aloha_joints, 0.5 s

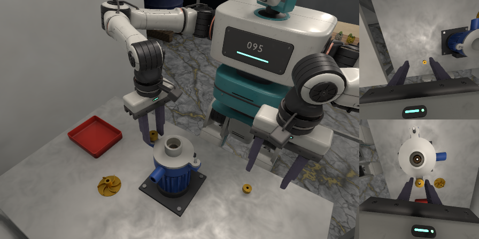R joints 101 34 -92 99 -80 93 -14, 458 -136 204, 0 0 -100, 98 -20 0, 39. L joints 110 44 -92 106 -73 98 -115, 425 186 259, 0 0 -100, 5 -100 0, 70. Torso joints 347. Base. Camera 785 188 708, -59 -41 -69, -59 81 2
[1.922, 0.767, -1.602, 1.847, -1.266, 1.703, -1.999, 0.55, 1.766, 0.597, -1.598, 1.722, -1.395, 1.628, -0.245, 0.31, 0.347, 0.000, 0.000, 0.000]

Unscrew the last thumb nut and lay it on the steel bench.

[1.922, 0.767, -1.601, 1.847, -1.266, 1.703, -1.999, 0.55, 1.806, 0.596, -1.651, 1.724, -1.367, 1.591, 0.774, 0.31, 0.346, 0.000, 0.000, 0.000]
